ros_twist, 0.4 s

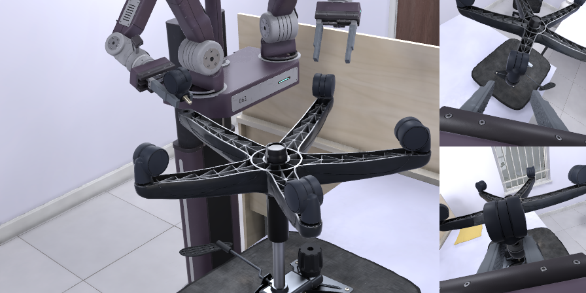R 277 -474 546, 94 -7 -34, -8 -100 -3, 31. L 495 -139 602, 25 -59 -77, -92 -40 0, 70. Camera 1377 -1449 1123, -64 63 -44, 73 68 -6

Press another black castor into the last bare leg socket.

right_twist: {linear: {x: -0.001, y: 0.001, z: -0.014}, angular: {x: 0.00, y: 0.00, z: 0.00}}
right_gripper: {position: 0.000}
left_twist: {linear: {x: 0.000, y: 0.000, z: 0.000}, angular: {x: 0.00, y: 0.00, z: 0.00}}
left_gripper: {position: 0.070}
